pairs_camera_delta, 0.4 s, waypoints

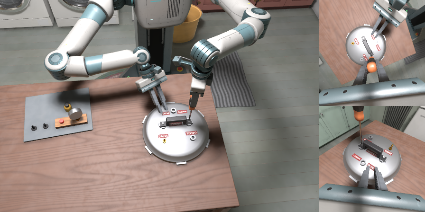R 15 12 1234, 35 86 36, -82 47 -32, 18. L 135 -24 1063, -2 53 85, 19 -83 53, 29. Base. Camera 1109, 3 -53 -85

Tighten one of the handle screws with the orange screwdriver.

R: position x=-1 y=+3 z=+5 rotation rx=+0.6 ry=-0.3 rz=+0.2 | L: position x=+0 y=+2 z=+1 rotation rx=-1.3 ry=+30.6 rz=+48.8 grip=-10 | base forward=+0 left=+0 turn_left=+0.0
